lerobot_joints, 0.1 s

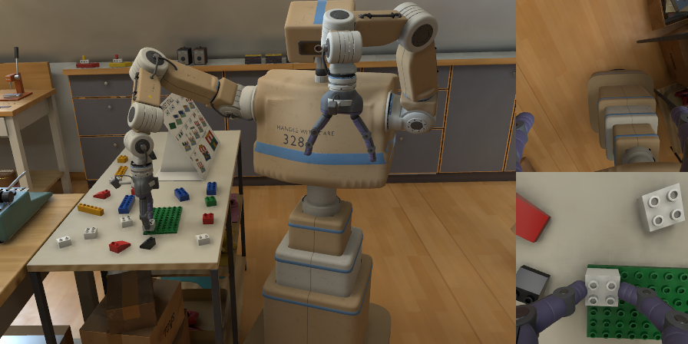R joints -44 138 26 103 -52 22 -62, 400 -409 34, 1 0 -100, -92 -39 -1, 25, tips 0 -21 145, 0 21 146. L joints 155 -1 -129 77 -73 68 -114, 388 129 292, 0 0 -100, 0 -100 0, 126, tips 0 75 146, 0 -74 147. Torso joints 372. Base. Camera 1410 325 666, -86 -34 -38, -35 94 -3
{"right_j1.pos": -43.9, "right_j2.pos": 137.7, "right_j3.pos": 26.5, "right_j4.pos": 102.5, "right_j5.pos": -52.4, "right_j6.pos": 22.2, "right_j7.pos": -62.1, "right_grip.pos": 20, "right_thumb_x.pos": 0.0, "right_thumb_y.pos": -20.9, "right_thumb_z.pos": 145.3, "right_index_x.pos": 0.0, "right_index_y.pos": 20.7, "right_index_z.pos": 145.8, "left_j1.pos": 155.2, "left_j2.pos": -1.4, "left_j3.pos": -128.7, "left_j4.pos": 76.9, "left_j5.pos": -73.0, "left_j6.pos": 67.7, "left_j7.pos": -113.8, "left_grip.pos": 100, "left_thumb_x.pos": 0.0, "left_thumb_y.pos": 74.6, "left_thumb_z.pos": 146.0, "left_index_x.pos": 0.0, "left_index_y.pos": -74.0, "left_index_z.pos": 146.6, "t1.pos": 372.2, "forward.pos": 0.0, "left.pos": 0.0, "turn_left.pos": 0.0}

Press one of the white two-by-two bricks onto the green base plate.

{"right_j1.pos": -44.5, "right_j2.pos": 137.7, "right_j3.pos": 26.4, "right_j4.pos": 102.3, "right_j5.pos": -52.0, "right_j6.pos": 21.8, "right_j7.pos": -62.2, "right_grip.pos": 8, "right_thumb_x.pos": 0.0, "right_thumb_y.pos": 1.8, "right_thumb_z.pos": 135.4, "right_index_x.pos": 0.0, "right_index_y.pos": -11.6, "right_index_z.pos": 130.3, "left_j1.pos": 155.2, "left_j2.pos": -1.4, "left_j3.pos": -128.7, "left_j4.pos": 76.9, "left_j5.pos": -73.0, "left_j6.pos": 67.7, "left_j7.pos": -113.8, "left_grip.pos": 100, "left_thumb_x.pos": 0.0, "left_thumb_y.pos": 74.6, "left_thumb_z.pos": 146.0, "left_index_x.pos": 0.0, "left_index_y.pos": -74.0, "left_index_z.pos": 146.6, "t1.pos": 372.2, "forward.pos": 0.1, "left.pos": -0.1, "turn_left.pos": 0.0}
